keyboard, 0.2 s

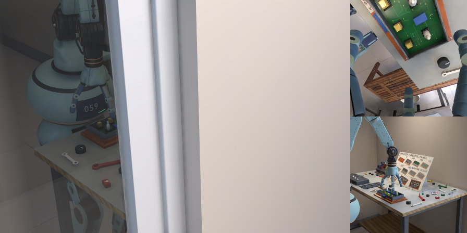R -288 803 1738, -2 100 1, -31 1 -95, 142, tips 0 -82 146, 71 40 147, -71 41 147. Base. Camera 905, -2 44 90, 100 4 0

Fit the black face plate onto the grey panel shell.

> d10 r1 w5 q2 x20 thumb 0 15 0 index -11 -5 -1 middle 11 -6 -1
